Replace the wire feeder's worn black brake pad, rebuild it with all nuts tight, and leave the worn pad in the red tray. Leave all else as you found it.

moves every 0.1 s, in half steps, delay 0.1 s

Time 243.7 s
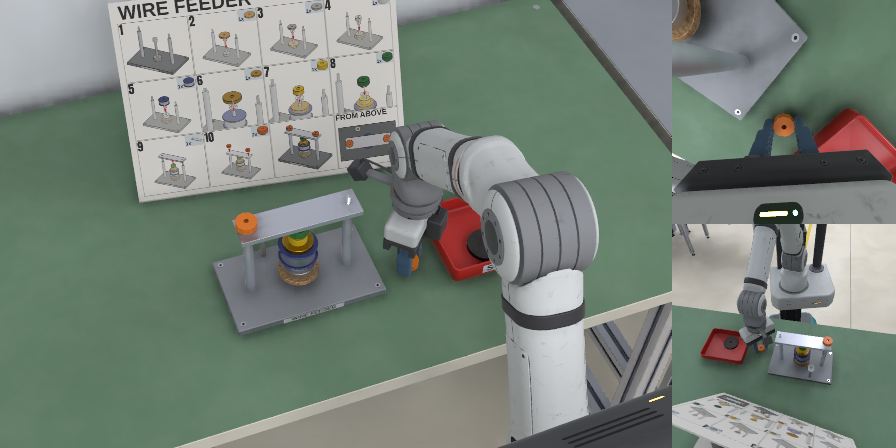C549 R529808498500600500539500592029e551698424

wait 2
R500472500500470500500
R498440499500438500500
R494410499500408500500
R487396500500390500500
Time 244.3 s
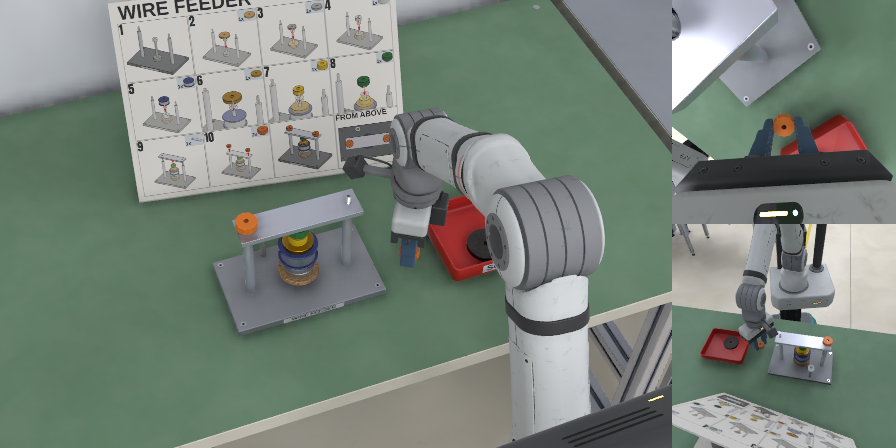C549 R529800498500600500511500599029e552697422

R478390499499382502500
R468390497499380502500
R456396497500380500500
R443406497500380500500
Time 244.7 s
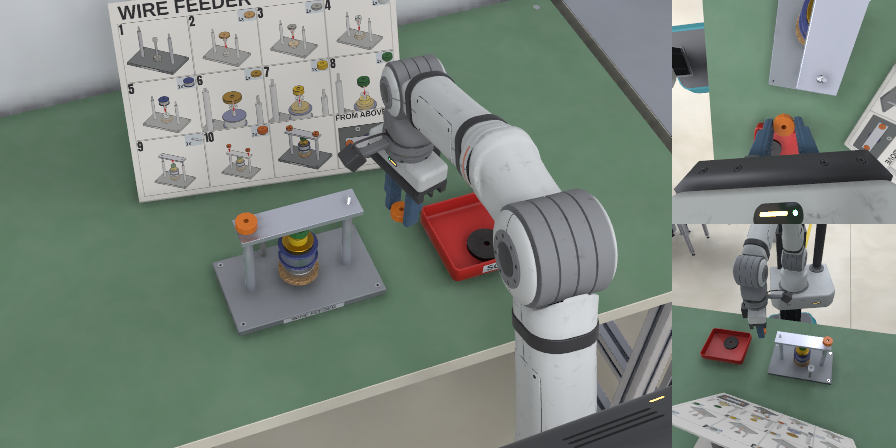C549 R524778498500600500433500574029e553693415

R428426498500384500500
R421450499500390500500
R439492500500408500500
R464526499499430502500
